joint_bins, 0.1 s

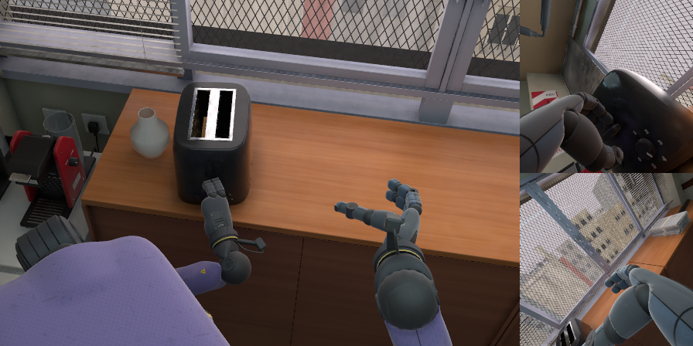R joints 100 38 -37 110 -97 75 -66, 474 -87 488, 2 97 -25, 97 -7 -21, 83, tips 17 -11 104, 26 92 107, 7 92 107. L joints 19 10 -28 111 -92 -102 63, 458 345 81, 23 86 -46, -10 -45 -89, 37, tips 16 -14 106, 26 -66 107, 7 -66 107. Torso joints 299. Camera 0 -450 1176, 40 54 -74, 81 -58 2

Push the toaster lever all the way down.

128 128 128 128 128 128 128 255 128 128 128 128 128 128 128 128 128 127 128 128 127 128 128 130 110 128 128 128 128 128 128 128 128 128 128
